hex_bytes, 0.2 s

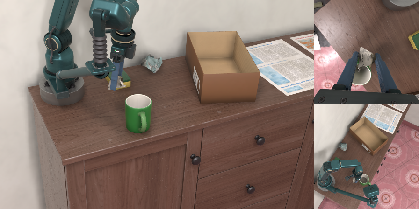R -96 772 1246, -14 99 2, 22 1 98, 38. Camera 912, 2 56 83, 100 -4 0

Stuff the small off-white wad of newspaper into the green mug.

6857A57C27F576885EA26
